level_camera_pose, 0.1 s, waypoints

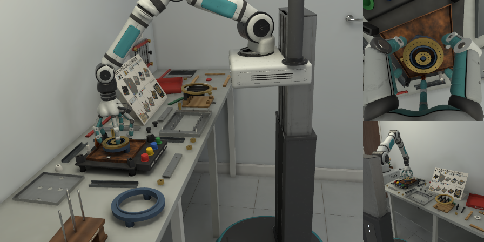R -318 617 1448, 0 100 0, -100 0 -3, 113, tips 0 -66 147, 67 -22 147, 37 52 147, -37 52 147, -61 -20 147. Base. Camera 735, -3 37 93, 100 8 0
R421654612500600500400500497113t500500500i500500500m500500500r500500500l500500500 B500500500

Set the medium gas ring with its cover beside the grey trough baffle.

R421654612500600500400500499120t500498500i497501499m503504500r498503500l496499500 B500499500
